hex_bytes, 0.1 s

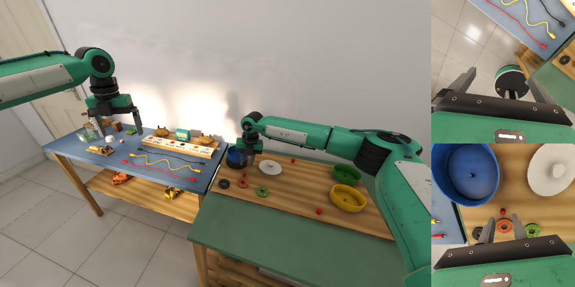R 143 489 558, 0 100 1, 98 0 -18, 34. L -314 268 460, 0 100 0, 100 0 9, 110. Base. Camera 582, 0 56 83, 100 0 0

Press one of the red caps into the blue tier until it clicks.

7EC7FF858800800800B04800800800800800800000800800800
